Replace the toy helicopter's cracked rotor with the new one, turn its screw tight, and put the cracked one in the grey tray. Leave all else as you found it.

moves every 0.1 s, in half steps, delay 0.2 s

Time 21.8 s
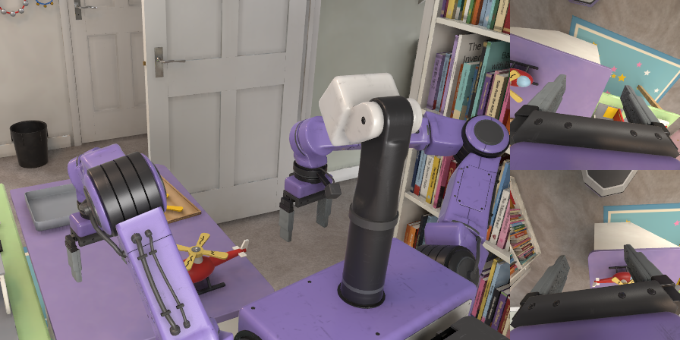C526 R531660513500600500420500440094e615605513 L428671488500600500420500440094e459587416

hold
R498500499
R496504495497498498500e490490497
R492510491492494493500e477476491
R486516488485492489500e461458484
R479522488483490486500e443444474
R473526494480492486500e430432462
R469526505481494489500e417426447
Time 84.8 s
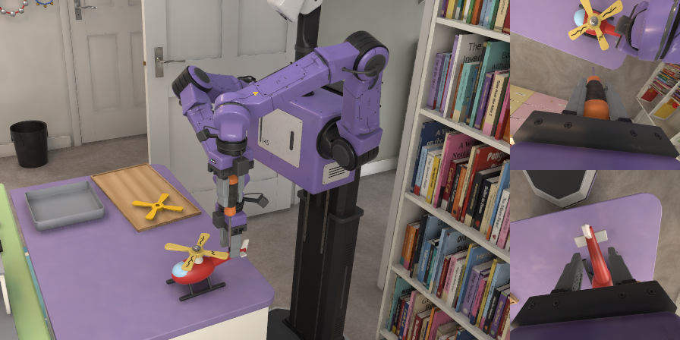C526 R490710572500600500543500410044e459619641 L494658538500600501581499558030e570580564

R435430457500564500500 L560488440497522501500e584590410
R416446449500570500500 L537492464498514499500e548558449
R408456447500572500500
R417468452500562500500
R436476463500548500500e509518484
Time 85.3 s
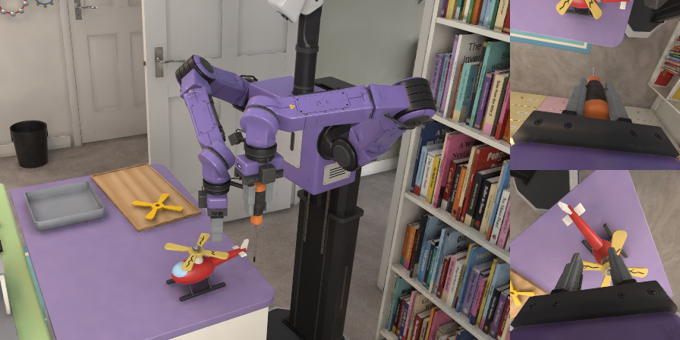C526 R477696563500600500500500400044e461615642 L506656526500600501590500544030e587596545

R461486475500530500500e503516490
hold
hold
hold
hold
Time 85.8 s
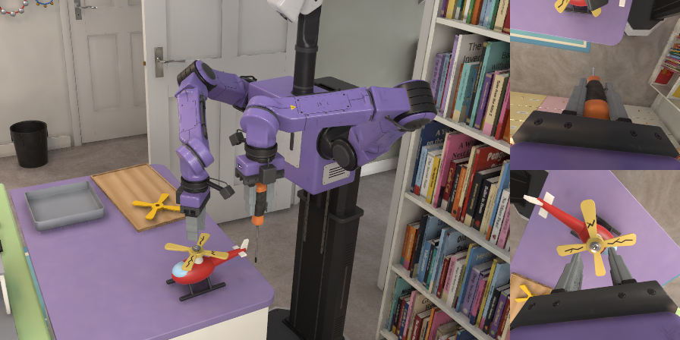C526 R468693558501600500477500403044e462617639 L506656526500600500590499544030e587597545

hold
R500516500
R500532500499500502500
R502548501
R502552501
R502548501
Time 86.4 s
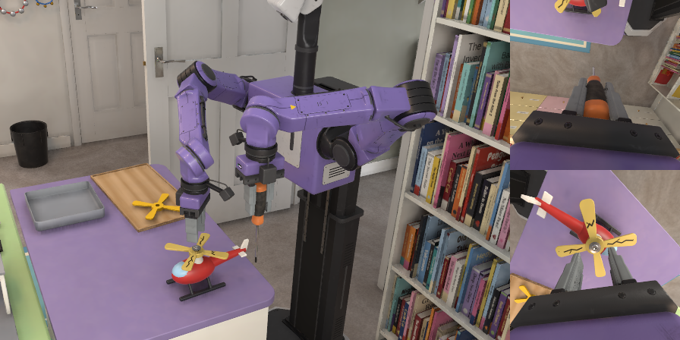C526 R468696558500600500477500403044e462619639 L506656526500600500590499544030e587597545

R500536500
R500522500 L500498500
hold
hold
hold
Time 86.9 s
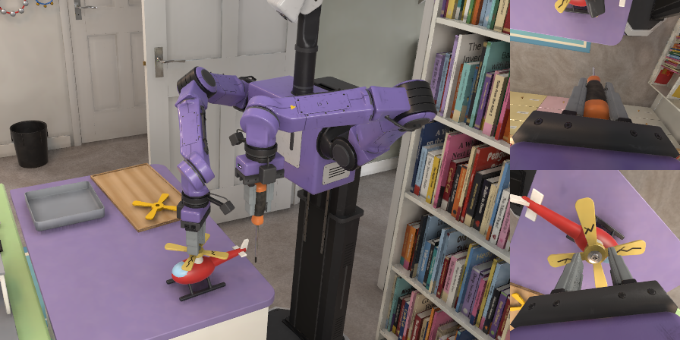C526 R468704558500600500477500403044e462622637 L506656526500600501590499544030e587596545

hold
R500498500500500500460
R500498500500500500460
R500498500500500500473
hold
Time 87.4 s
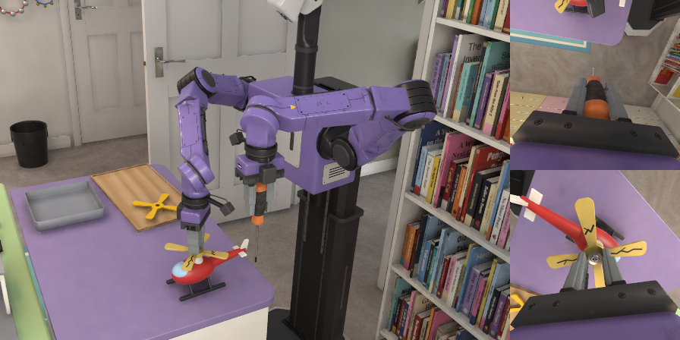C526 R468704558500600500477500403022e463622637 L506656526500600501590499544030e587596545

R499500502500498500500
R501500503500492500500
R501502503500480500500e492508502
R500502500500466500500
R500502500500440500500
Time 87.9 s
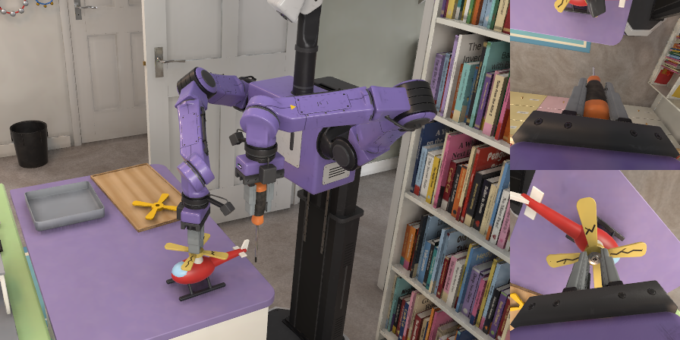C526 R468704558500600500482500402022e462622637 L506656526500600501590499544030e587597545

R500502500500408500500e479524504
R500502500500382500500
R500502500500366500500e471536506
R500502500500360500500 L500500500500502500500
R499502502500358500500
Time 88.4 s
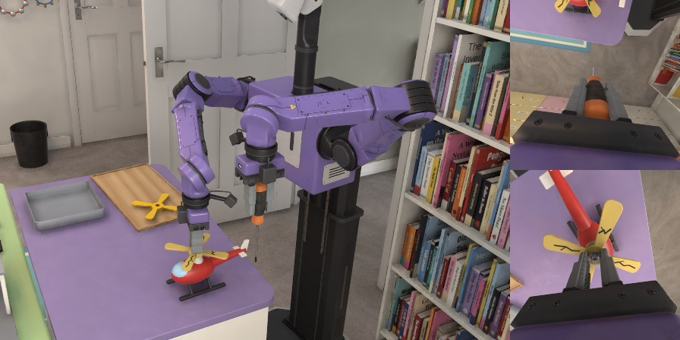C526 R468704558500600500544500410022e458626638 L506655526500600500590499544030e587597545

R501498503500366500500e479534504
R499494502500384500500
R500482500500414500500
R500464500500448500500
R500454500500474500500
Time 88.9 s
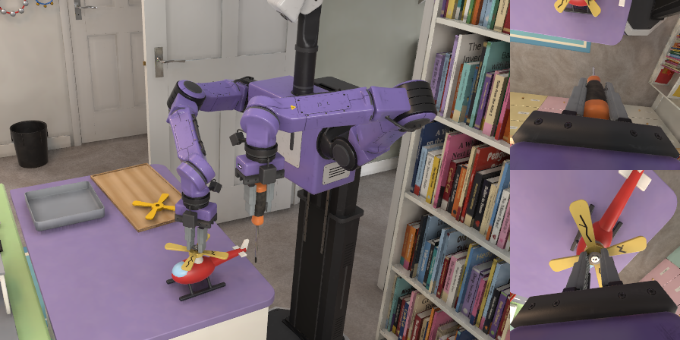C526 R468704558500600500598500478022e454632640 L506656526500600501590499544030e587597545

R500452500
R499464502
hold
hold
R502498501
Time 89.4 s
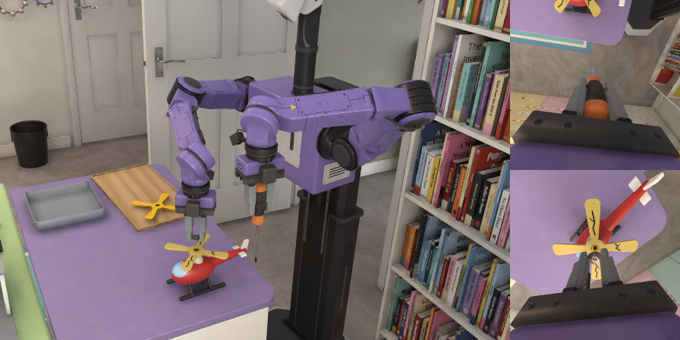C526 R468696558500600500599500490022e454629640 L506656526500600500590499544030e587597545

hold
hold
hold
R501500514500508500500e487500511
R504500533500520500500
R508502562500538500500
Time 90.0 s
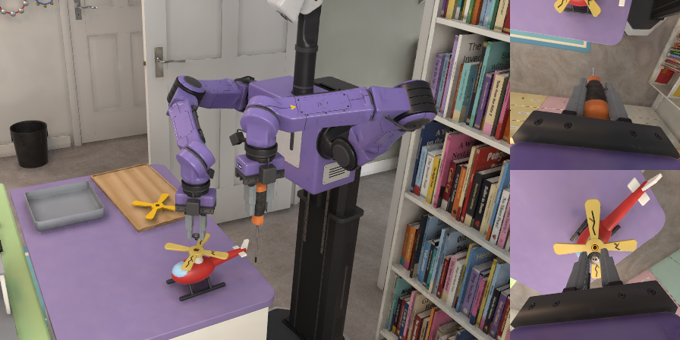C526 R469695559500600500599500489022e454628641 L506656526500600501590499544030e587597545

R512502590500554500500
R515502613500568500500e456436576
R517506626501576498500e461434584
R518516628503576499500e470440580
R517532623503574499500
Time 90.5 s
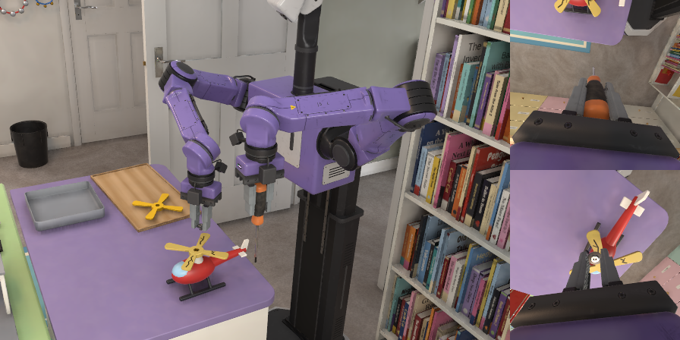C526 R471696576499600498588500453022e446618654 L506655526500600501590499544030e587597545

R515554613503568499500
R514574600501560498500
R512594583501550498500e491500516
R509604565501538498500e490518497
R507608543501526498500e491536479
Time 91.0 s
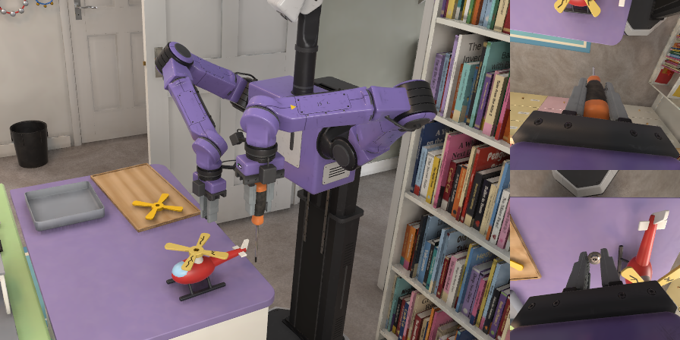C526 R474708598499600499557500418022e443611664 L506655526500600501590499544030e587597545

R504604525e496542467
R503586511500506500500e497540468
R501566505e499536474
R501542503
R499524502
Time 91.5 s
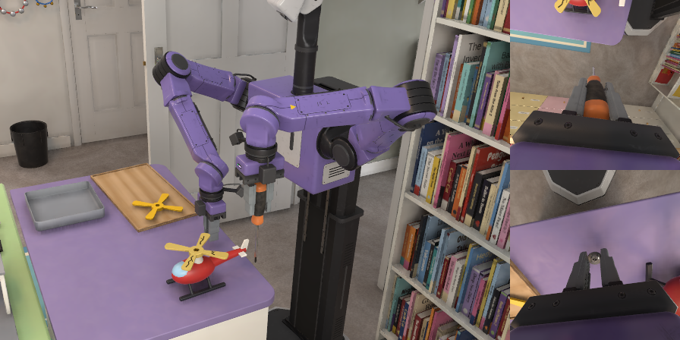C526 R475727604500600500547500412022e442618659 L506656526500600500590499544030e587596545

hold
hold
R500502500
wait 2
R500502500500500500540
R500502500500500500540
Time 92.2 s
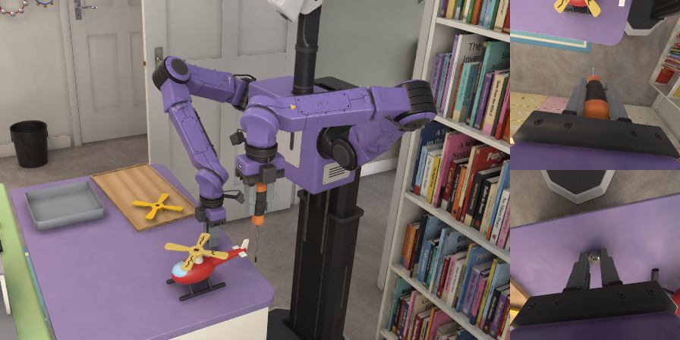C526 R475730604500600500547500412022e442620658 L506655526500600500590500544030e587597545

R500502500500500500539
hold
hold
hold
R500492500
R500480500
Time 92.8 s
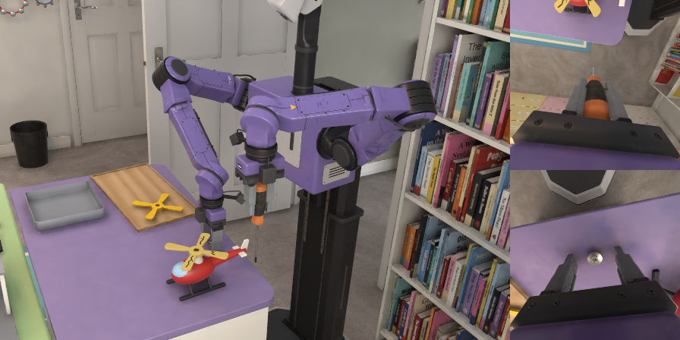C526 R475731604500600500547500412065e442620658 L506655526500600500590499544030e587597545

R500458500
R500432500
R500410493e503456534
R498396480e507456532
R495392460e510462522
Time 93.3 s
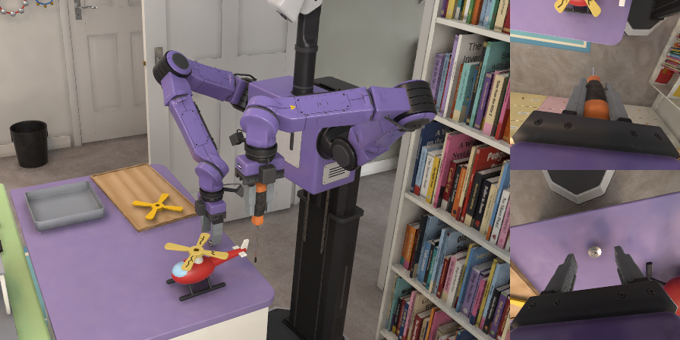C526 R475721604500600500547500412065e443614662 L506656526500600501590499544030e587597545

R491390439500498500500e515470506
R489400420e521484484
R487418402500496500500e527498462 L500500500
R486442388e531516439
R485464374500496500500e536534422
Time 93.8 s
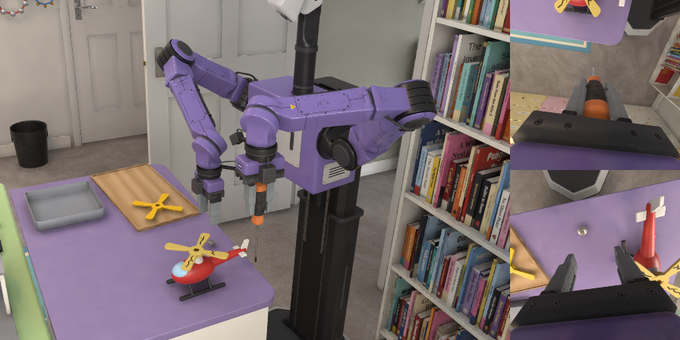C526 R473700591500600500548500412065e446609662 L506655526500600500590499544030e587597545

R484482368500496500500e542550411
R483492370500496500500
R486496385
R489498411497498501500
R494500443497498501500
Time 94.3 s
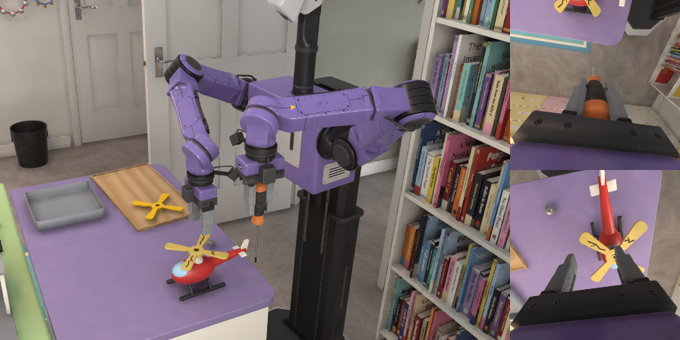C526 R470695565500600501550501414065e455618645 L506656526500600500590499544030e587597545

R496500470
hold
hold
hold
hold
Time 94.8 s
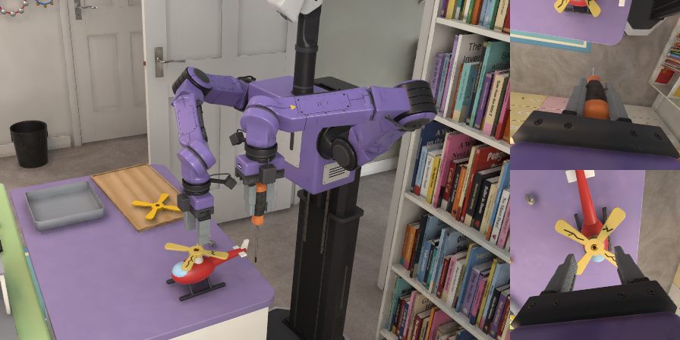C526 R469695558500600500551500414065e459622639 L506656526500600500590499544030e587597545

R497518501
R497538501
R497554501500498500500
R499560502e493532492
R499552502e494528494
R499540502e496522495
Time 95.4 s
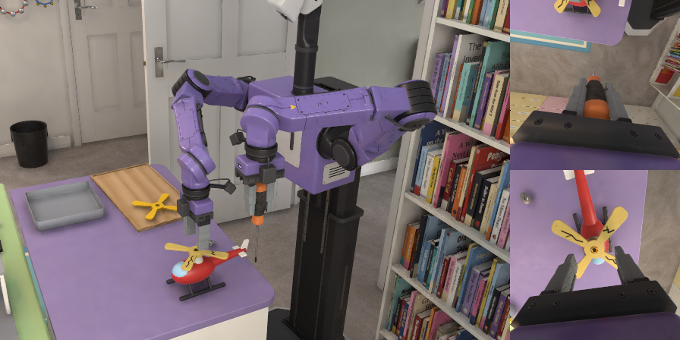C526 R468701558500600500552500414065e458625638 L506656526500600500590499544030e587597545

R499522502e498514496
hold
hold
hold
R500500500500500500460
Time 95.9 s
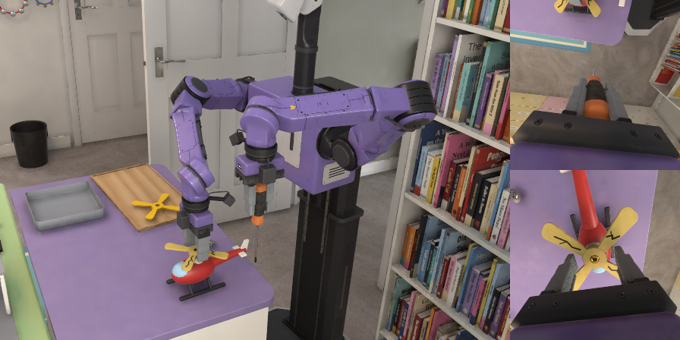C526 R468707558500600500552500415065e458628638 L506656526500600500590499544030e587597545

R500500500500500500460
R500500500500500500460
R500500500500500500490
R500498500500500500490
R500492500500500500490
R500484500
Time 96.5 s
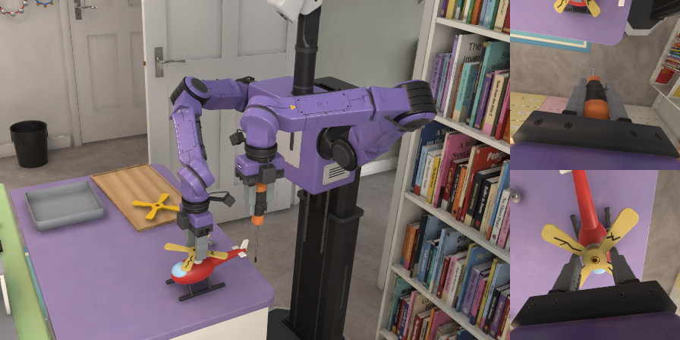C526 R468707558500600500552500415049e458629638 L506656526500600500590499544030e587597545

R500474500
R499464502
R501460503
R502458501
R502472501
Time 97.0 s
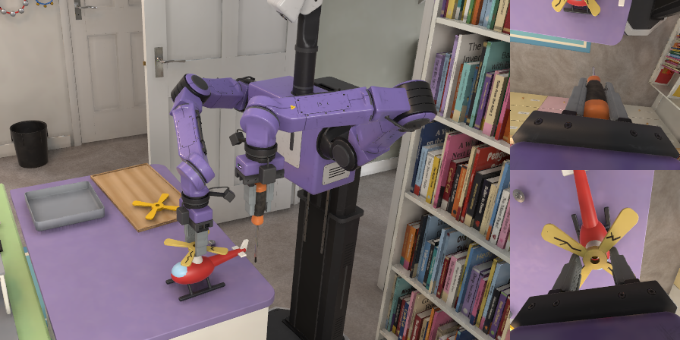C526 R468702558500600500552500415049e458626639 L506656526500600501590499544030e587597545

R500484500
hold
hold
hold
R491500516
R479500532500502500500
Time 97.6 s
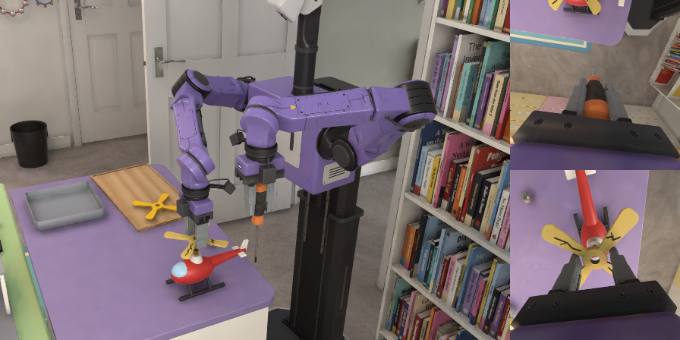C526 R468698558500600500552500415049e458624639 L506656526500600500590499544030e587597545

R459502559e450476550
R443502583500504500500e434474570
R429504602500504500500e426472589
R425510614501504498500e429474598
R426526612501506498500e436484595
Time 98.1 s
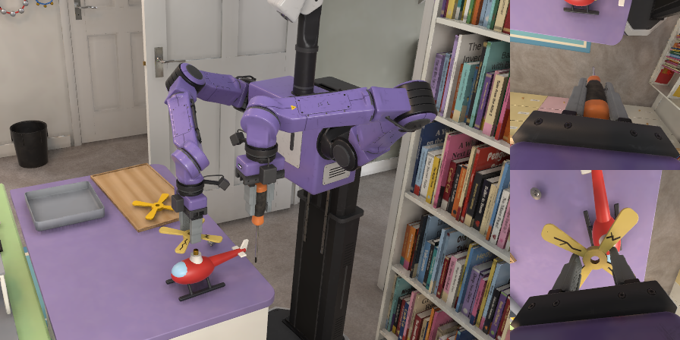C526 R462699568499600499551500414049e449619650 L506656526500600501590500544030e587597545

R430546605e444500585
R440572592502504501500e452518567
R449594577e460534549
R462610557502502501500e470546524
R476616537e479554504
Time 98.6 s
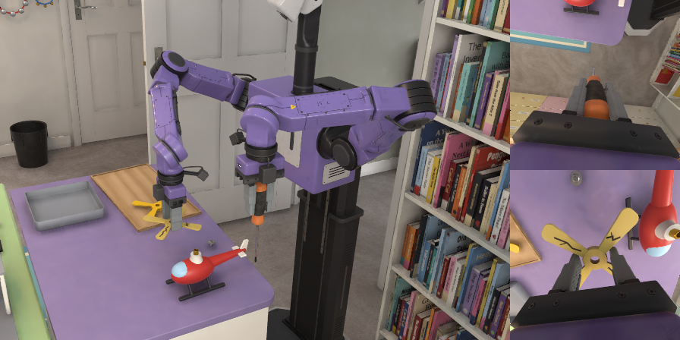C526 R447707589500600499548500412049e437620667 L506656526500600500590500544030e587597545

R488606521e487552490
R495588509e493548484
R499558502e497534485
R500536500
hold
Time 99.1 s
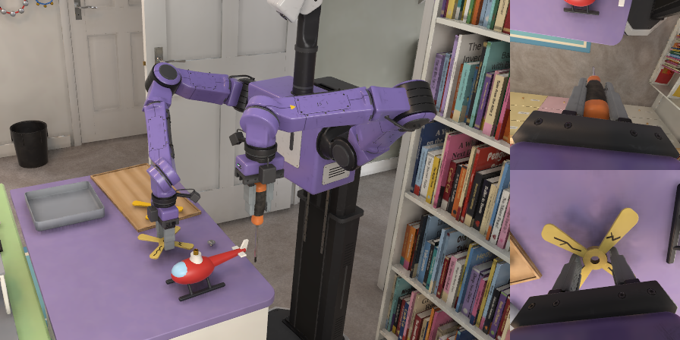C526 R443729595500600500548501412049e434630666 L506655526500600500590499544030e587597545

hold
hold
R502502501500500500515
hold
hold
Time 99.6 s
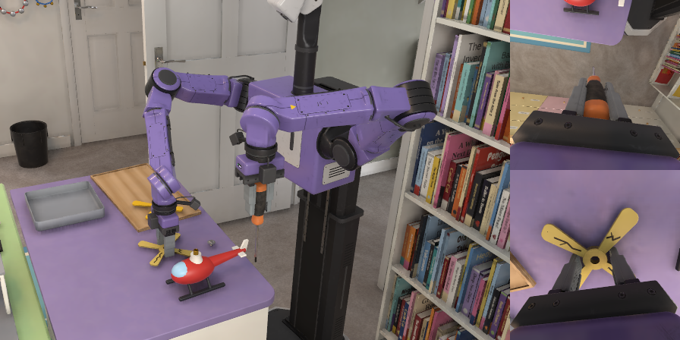C526 R443732595499600500548500412049e434631665 L506656526500600500590499544030e587597545

hold
R499496502
R499486502
R499470502
R498448508
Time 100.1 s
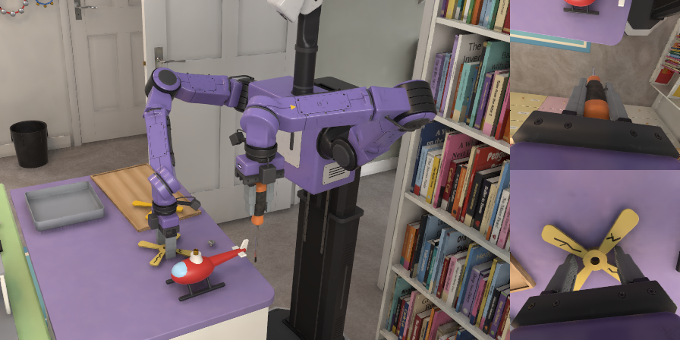C526 R443731596499600500548500412064e434630665 L506656526500600500590499544030e587597545

R496432519
R488426544e490454561
R481432572501496498500
R472446600
R468460620501494498500e483472624
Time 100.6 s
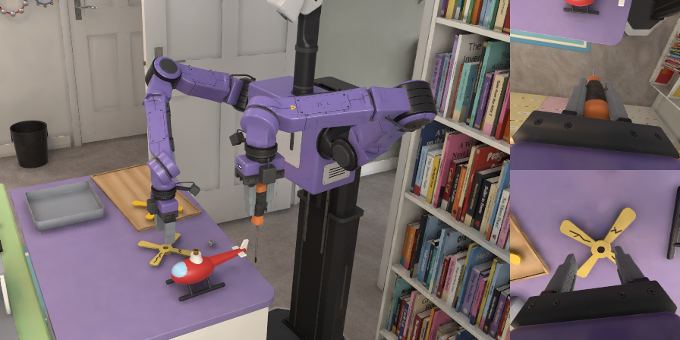C526 R442719601499600500548500412064e433622674 L506656526500600501590499544030e587597545

R466476631500494500500e488486636
R465488637502492501500e493500639
R465500639503492499500e500512643
R466508638503492499500e509524644
R468518632
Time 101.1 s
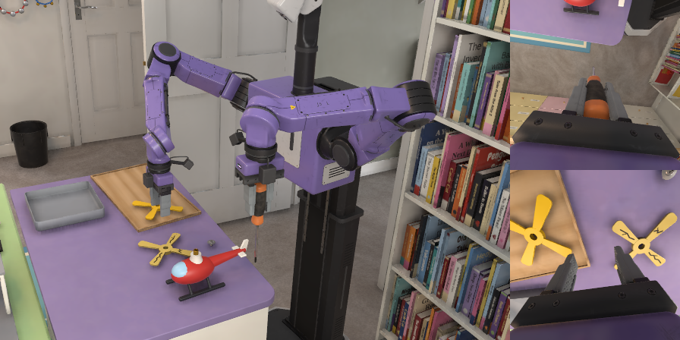C526 R434713628499600499552500415064e431619702 L506656526500600501590499544030e587597545

R470522624503494499500
R475522599
R484518572
R490512541502498501500
R495506520
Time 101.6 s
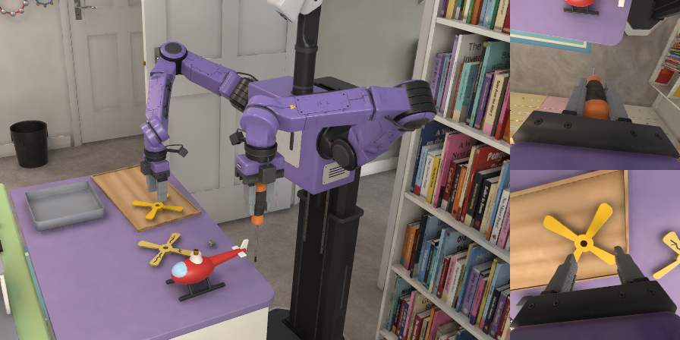C526 R429717651500600499555500417064e436626726 L506655526500600500590499544030e587597545

hold
hold
hold
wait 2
R501518503
R501536503e492516491
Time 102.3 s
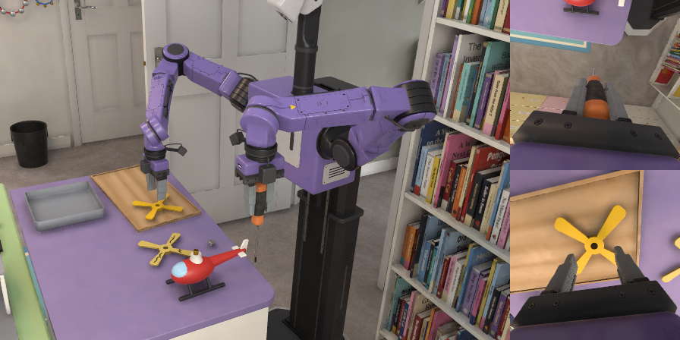C526 R428718653500600500556500417064e436627729 L506656526500600500590499544030e587597545

R502554504
R501558505499500497500
R501552503
R501540503
hold
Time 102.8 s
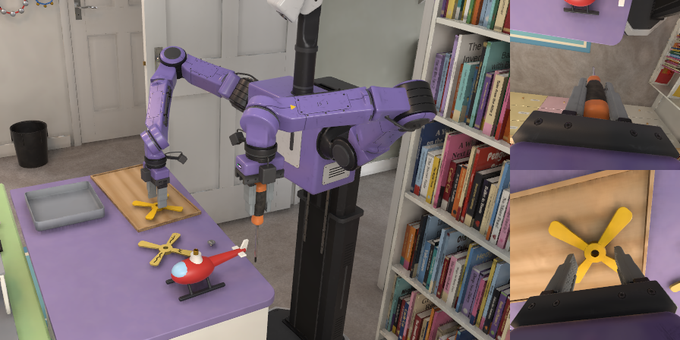C526 R428727654501600500556500417064e434630726 L506656526500600500590499544030e587597545

R502510501
hold
hold
R500500500
hold
R500500500500500500460
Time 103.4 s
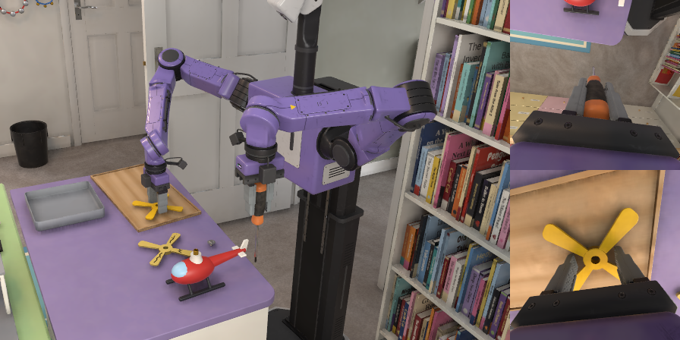C526 R429730654501600500556500417064e434631725 L506656526500600500590499544030e587597545

R500500500500500500460
R500500500500500500460
R500500500500500500490
R500496500500500500490
R500488500500500500490
R500470500
R500446500e513490521
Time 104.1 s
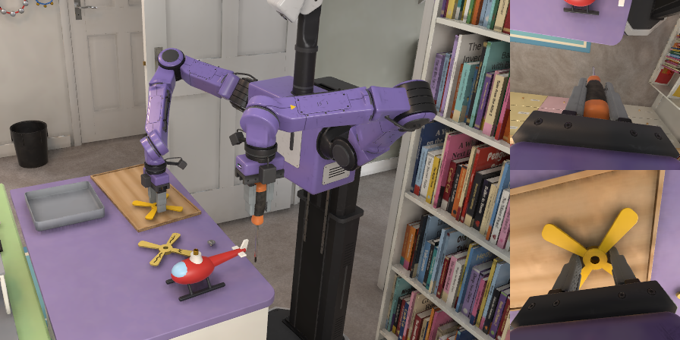C526 R428730654501600500556500417049e434631725 L506656526500600500590499544030e587597545

R502422492e516480521
R508408479e512470507
R516406456502500501500e503454479
R526412432
R534422409
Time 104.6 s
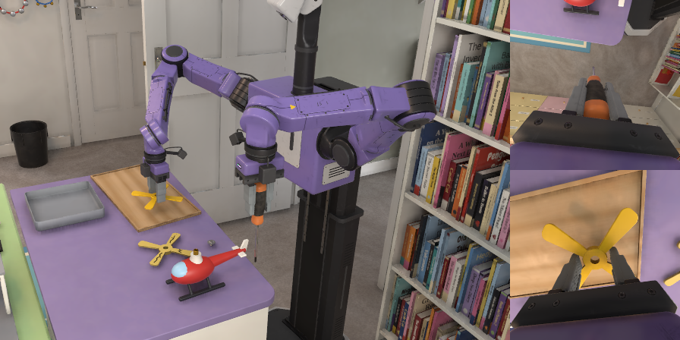C526 R429717652501600499555499417049e436626728 L506655526500600500590499544030e587597545

R541432394500502500500
R545440387e494444390
R545448383e498454388
R547458379498502499500e503466384
R546472376e508474378
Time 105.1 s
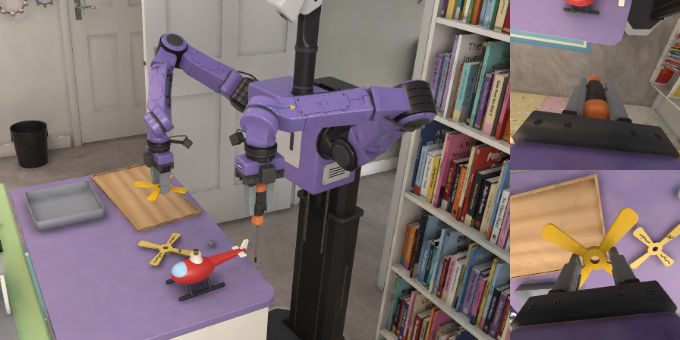C526 R436702632500600501555501416049e435613707 L506656526500600500590499544030e587597545

R548484373498502499500e513486374
R549492371498502499500e519494372
R550496370e525504373
R550498370497502501500e530512376
R550500370
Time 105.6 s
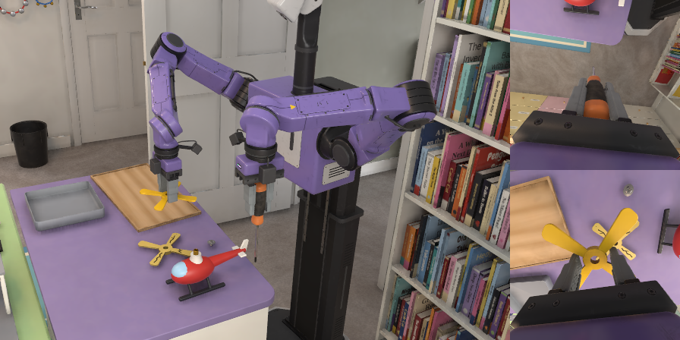C526 R445697607500600501554501416049e437609680 L506656526500600500590499544030e587597545

R547500370497504501500
R547498370e549530387
R547498370e556540391
R548498373e561548394
R545500378497502501500
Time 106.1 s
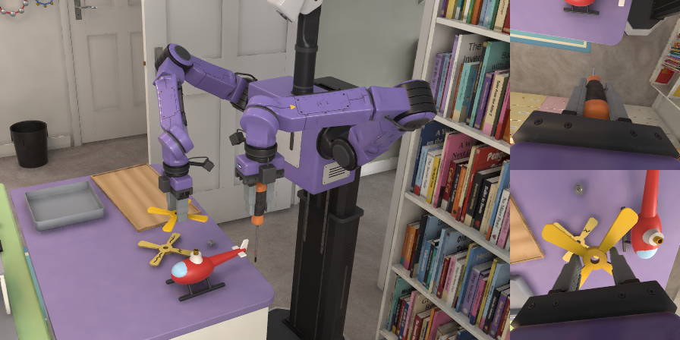C526 R455696580500600501552501415049e447614655 L506656526500600500590499544030e587596545

R538498395
R527500421497502501500
R516500449
R506500473
hold
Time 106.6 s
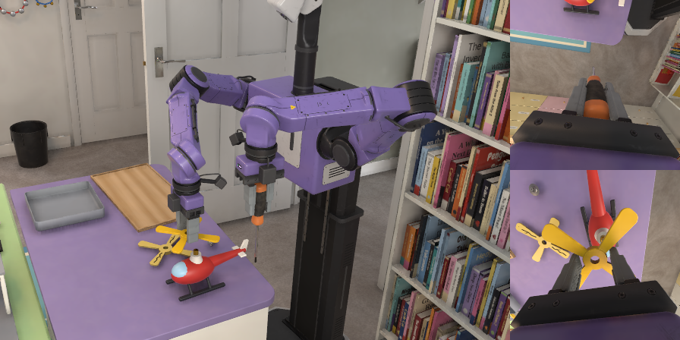C526 R464696558500600501551501414049e459623639 L506656526500600500590499544030e587597545

hold
hold
hold
hold
hold
hold
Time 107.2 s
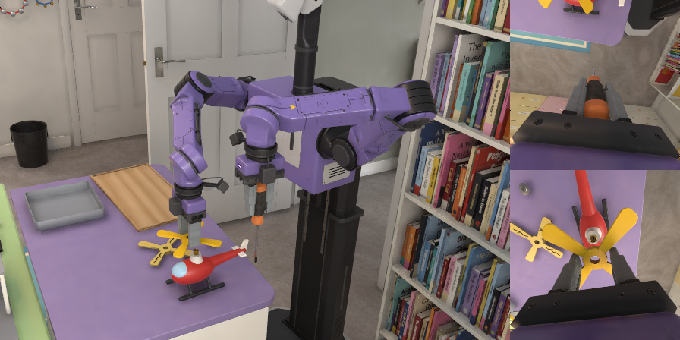C526 R464696556500600500551500414049e460624638 L506656526500600500590499544030e587597545

R497500501
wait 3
R504504505
R511510509
R518520513
R524530514
R521534512
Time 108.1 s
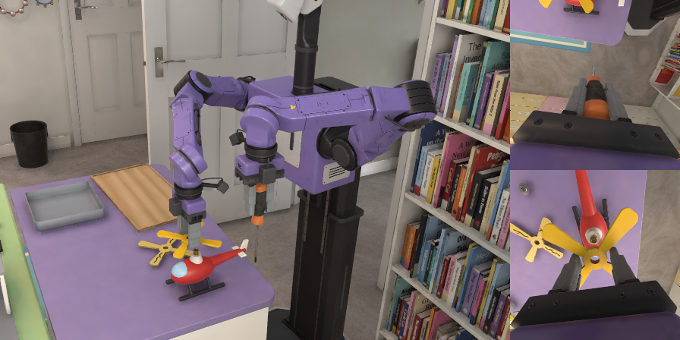C526 R465697556500600500551500414049e460624638 L506656526500600501590499544030e587597545

R516536509
R509534505e494516499
R503532502
R502526501
R499520502
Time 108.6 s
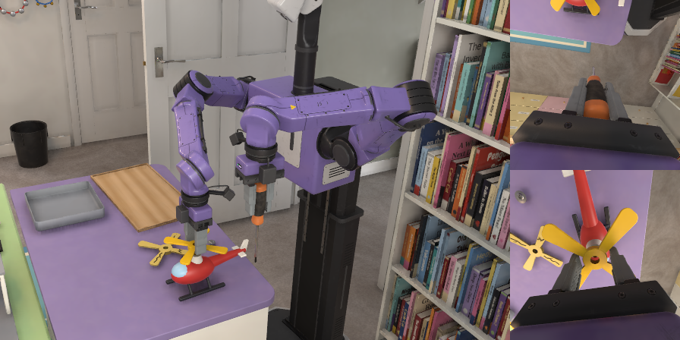C526 R468704558500600500551500414049e459626638 L506656526500600500590499544030e587597545

hold
hold
R500502500
hold
hold
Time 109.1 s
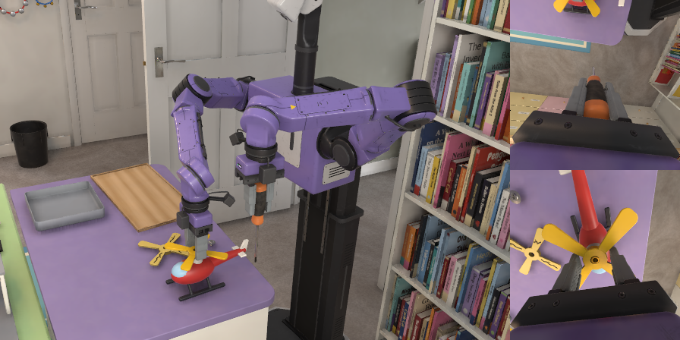C526 R468707558500600500551500414049e459627638 L506656526500600500590499544030e587597545

R500502500500500500515
hold
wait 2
R500496500
R500488500
R501476503
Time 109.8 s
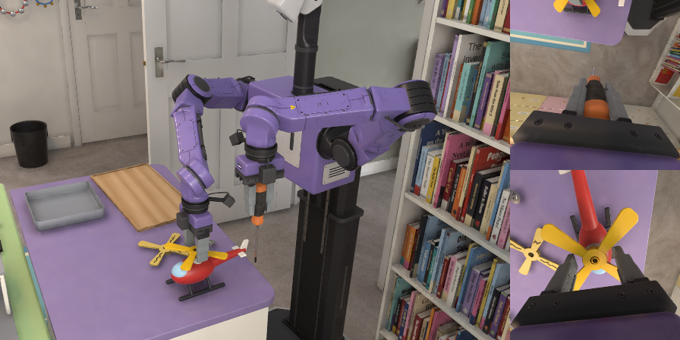C526 R468707558500600500551500414064e459627638 L506656526500600501590499544030e587597545

R502460513
R504452525500502500500
R507454552
R512466579e463442560
R514482603500502500500e455440573
